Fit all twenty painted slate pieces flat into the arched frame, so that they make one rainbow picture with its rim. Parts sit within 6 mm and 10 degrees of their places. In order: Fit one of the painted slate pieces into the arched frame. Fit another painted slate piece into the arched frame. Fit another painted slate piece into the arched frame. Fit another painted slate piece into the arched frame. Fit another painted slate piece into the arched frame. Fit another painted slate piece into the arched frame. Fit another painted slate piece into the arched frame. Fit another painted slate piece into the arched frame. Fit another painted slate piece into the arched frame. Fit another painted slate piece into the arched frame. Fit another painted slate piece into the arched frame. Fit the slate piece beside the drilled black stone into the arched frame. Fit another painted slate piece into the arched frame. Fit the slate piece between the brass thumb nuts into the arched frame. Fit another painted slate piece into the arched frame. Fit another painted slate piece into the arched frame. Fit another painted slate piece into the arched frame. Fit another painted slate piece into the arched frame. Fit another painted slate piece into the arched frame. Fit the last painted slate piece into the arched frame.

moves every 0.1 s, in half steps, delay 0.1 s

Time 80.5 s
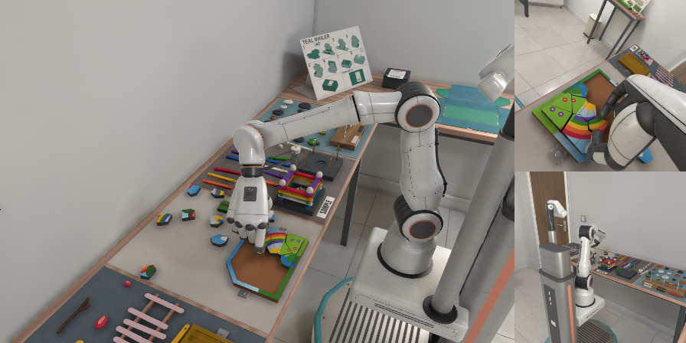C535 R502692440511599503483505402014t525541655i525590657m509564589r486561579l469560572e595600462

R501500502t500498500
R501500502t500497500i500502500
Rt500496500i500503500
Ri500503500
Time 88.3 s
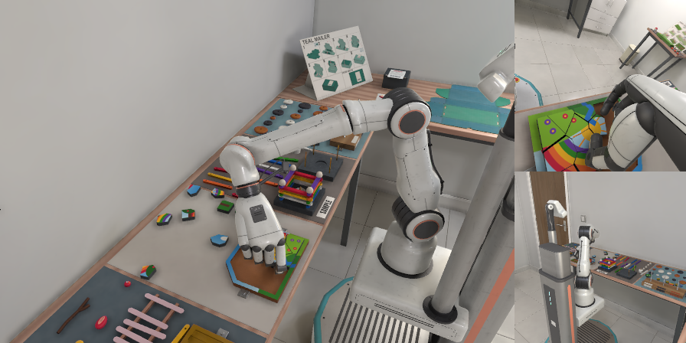C535 R508692424509599506527503404027t524532655i524598657m509564589r485561580l469559573e588602458

R494474512500504500500t500506499r501496513l501496511
R487472526500508500500t500509498i500494498m500499509r500498507l501498506
R474476548498516501500t500501500i500499500m500501503r499500503l501500503
R462484568497522500500t500502499i500497499m500501500r499500500l501500500
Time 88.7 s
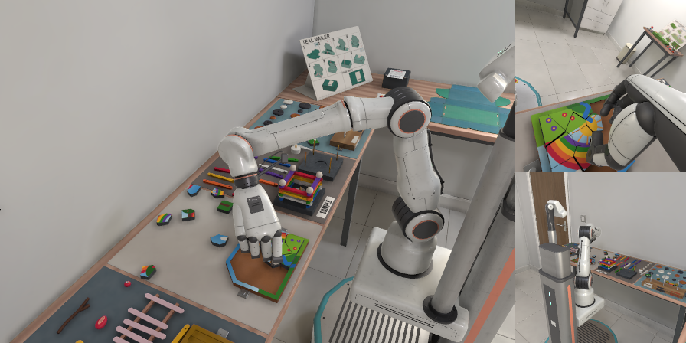C535 R505687428509599505523503403017t524539654i524594656m509562603r486557591l469556582e588602459

R453492588497528500500t500499501i499502501m500500503r500500503l501500502
R447498598498532501500
R442498601500532503500i500502501
R442498601500532503500
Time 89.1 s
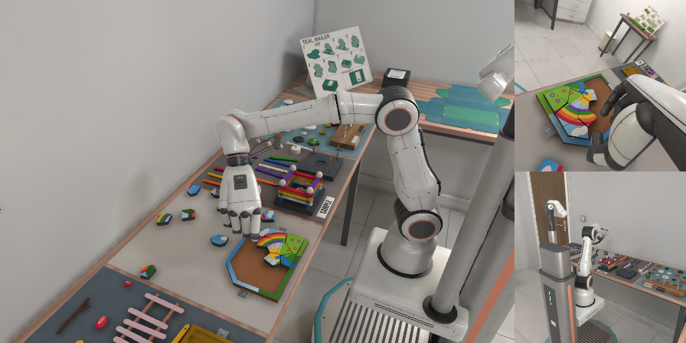C535 R495685447510600500501500400018t524538655i524595657m509562606r486557594l470555584e584604464

R443500606500534503500
R443500606500534503500
R442500604501534504500
R442500604501534504500
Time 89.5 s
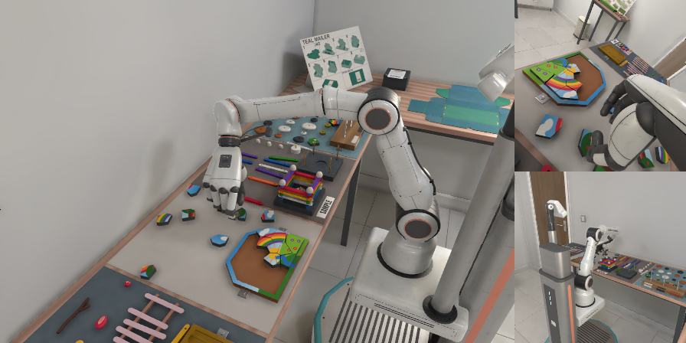C535 R482685469509600496475499403018t524538655i524596657m509562606r486557594l470555585e577607472

R446504596501532504500
R449510591501530504500
R455514582501526504500
R464518567501522504500
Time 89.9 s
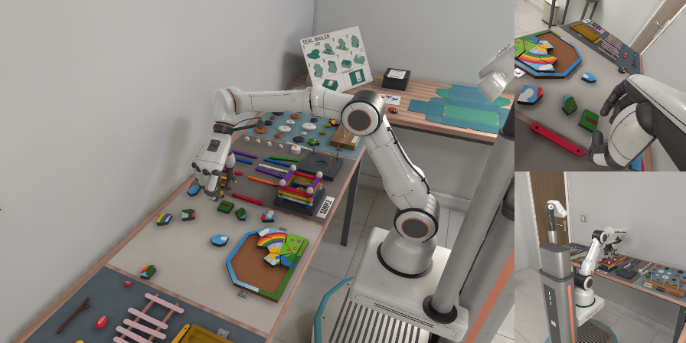C535 R470687490507600493453497412019t524538655i524596657m509562606r486557594l470555585e570613481

R476518544502516503500
R485516527502508503500
R493508508502504503500
R498502501
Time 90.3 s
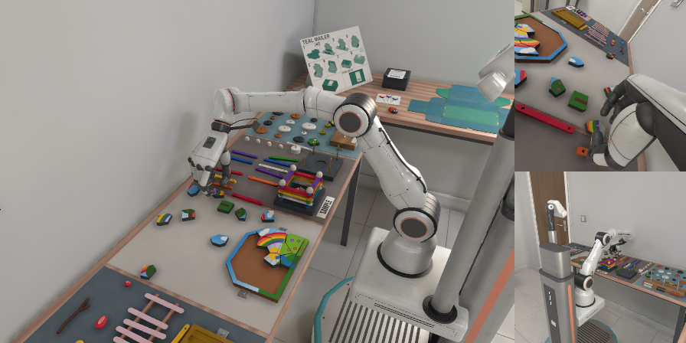C535 R465691499505600493445497417019t524538655i524596657m509562606r486557594l470555585e566617486

hold
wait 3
R502498499
hold
R502498499
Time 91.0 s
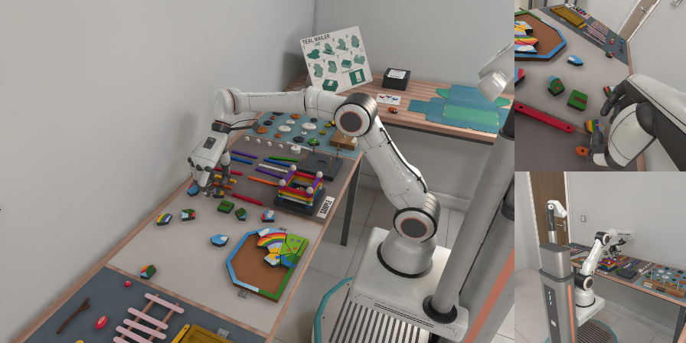C535 R464691499504600494444497417019t524538655i524596657m509562606r486557594l470555585e567617486

hold
R502498499
hold
R503502500
R503510500
R503514500
R502512499
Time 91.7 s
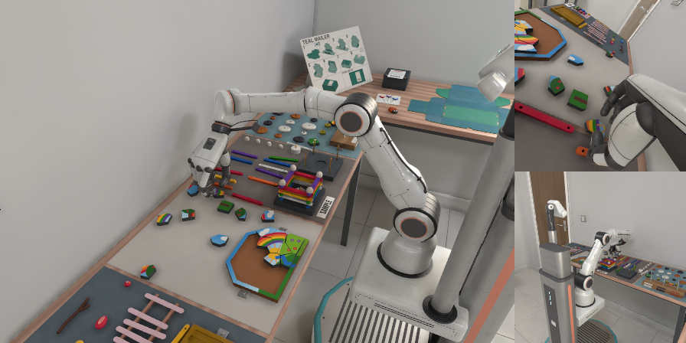C535 R464692499504600494444497417019t524538655i524596657m509562606r486557594l470555585e567617486

R502506499t501506500i501495500
R503502500
R503500500i500495500
Ri500495500
